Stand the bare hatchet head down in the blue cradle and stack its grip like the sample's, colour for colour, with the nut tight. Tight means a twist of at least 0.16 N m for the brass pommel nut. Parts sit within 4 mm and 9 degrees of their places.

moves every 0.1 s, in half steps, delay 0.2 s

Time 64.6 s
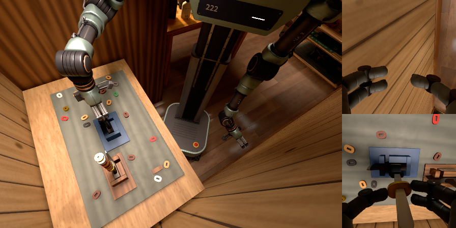C560 R438646333503600491557491418032t500475630i512525630m488525630e441591418 L627731333564569465487554583033t500526630i512476631m488476631e604616376

R430504443490508474500t500497500m500501500
R423534475495510481500
R427556521502510495500i500501500
R437578555512510510500
R448600568518508519500
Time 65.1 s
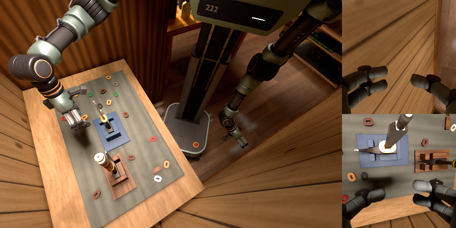C560 R422646323519597485549477416039t500471629i512528630m488528630e436588408 L627731333564569465487554583033t500526630i512476631m488476631e604616376

R462610559520508518500
R469618548521510516500
R476604532520508514500
R484590525517506513500
R493568515510504509500
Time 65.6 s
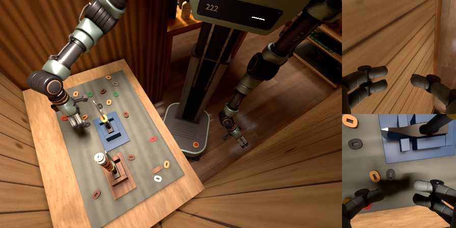C560 R410673338507600500543497410040t500471629i512528630m488528630e442594407 L627731334564569465487554583033t500526630i512476631m488476631e604616377

R501548508504502505500
R502524506
R503506501501500502500
hold
hold
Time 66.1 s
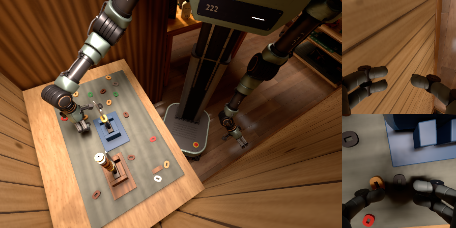C560 R408687341502600506541505409040t500471629i512528630m488528630e449600399 L627731333564569465487554583033t500526630i512476631m488476631e604616377

hold
hold
R503512503500502500500t500501500
R503524503t500506498i500496499m500497499
R503530503500502500500t500504500i500497500m500497500
R503526501500502500500t500504499i500497500
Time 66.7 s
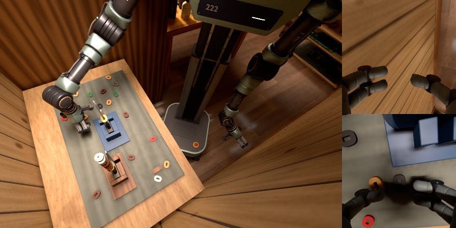C560 R408689341502600506540505409039t500472629i512528630m488528630e450601398 L627731334564569465487554583033t500526630i512476631m488476631e604616377

R503520501t500509497i500493498m500492498
R503512501t500499500i500499500m500499500
R503506501t500504499i500495499m500495499
Rt500495503i500502502m500503502
Rt500496502
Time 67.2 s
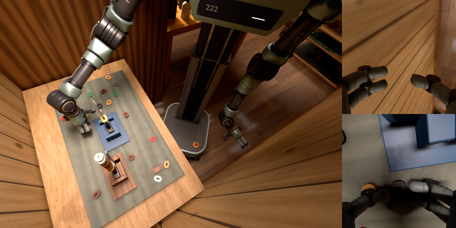C560 R408695341502600507539505408027t500479627i512522629m488522629e451602394 L627731333564569465487554583033t500526630i512476631m488476631e604616377

Rt500494502
Rt500495502
hold
hold
hold
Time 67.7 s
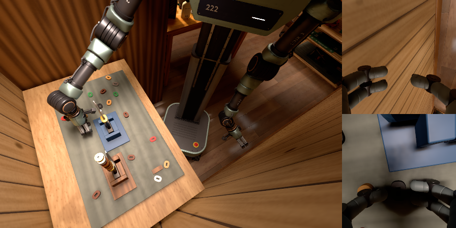C560 R408695341502600507539505408032t500474629i512524631m488524631e452602393 L627731333564569465487554583033t500526630i512476631m488476631e604616377

Rt500503501i500497500m500497500
Rt500507500i500495500m500495500
Rt500507499i500495500m500495500
Ri500495500m500495500
Ri500495500m500495500
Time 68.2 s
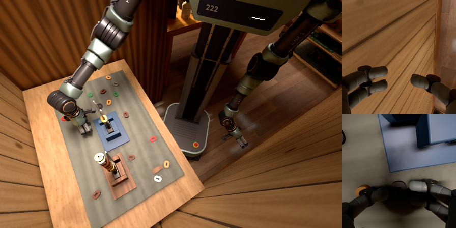C560 R408695341502600507539506408026t500478630i512521631m488521631e452602393 L627731333564569465487554583033t500526630i512476631m488476631e604616377

Rt500502500i500495500m500495500
Rt500503500
Rt500499500i500499500m500499500
Rt500501499i500498499m500498499
Rt500503497i500496498m500497498
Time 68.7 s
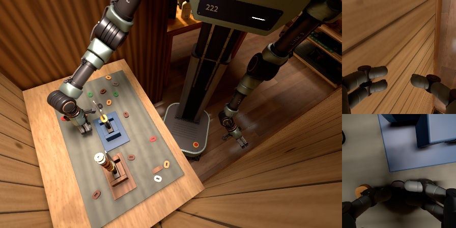C560 R408695341502600507539505408018t500480630i512516631m488516631e452602393 L627731333564569465487554583033t500526630i512476631m488476631e604616377

Rt500505497m500496498
R501496502i500496498
R501494502t500506497i500495497m500495498
R501492502
R503490501i500495498
R502478499
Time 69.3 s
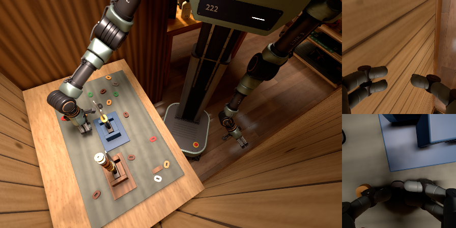C560 R408694341502600507539505408018t500480629i512515631m488516631e451602393 L627731333564569465487554583033t500526630i512476631m488476631e604616377

R501460497500496500500
R503436490498486501500
R511416483498474501500
R524404472497458499500
R534400464499446496500
